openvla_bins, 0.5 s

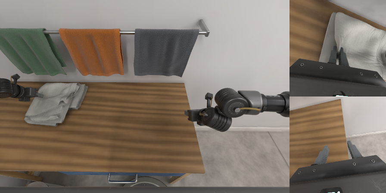R 250 82 685, -4 0 100, 100 -6 4, 60. L -641 -3 806, 6 16 98, 99 -10 -5, 8. Base. Head 0 52. Camera 1521, 0 -61 -79

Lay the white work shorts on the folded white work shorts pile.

128 128 128 128 128 128 139 125 129 130 129 127 130 54 128 128 128 128 128
